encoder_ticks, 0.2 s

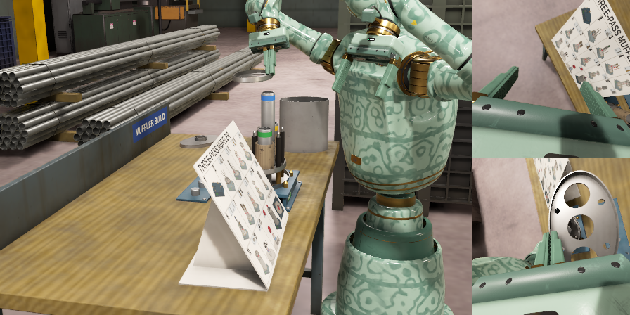R joints 137 38 -96 115 -82 71 7, 438 -30 369, 18 50 -85, 80 -58 -18, 1. L joints 103 83 -49 118 -147 137 -5, 443 449 388, 50 16 -85, 30 -95 0, 110. Torso joints 249. Base. Camera 1129 1540 602, -33 -90 -28, -94 35 -1
3604,2475,958,3358,1115,2860,2126,1,3215,2988,1491,3387,372,3604,1997,110,249,0,0,2048

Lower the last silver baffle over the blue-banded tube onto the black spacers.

3587,2440,979,3383,1117,2827,2147,0,3214,2987,1491,3387,372,3603,1998,110,249,0,0,2048
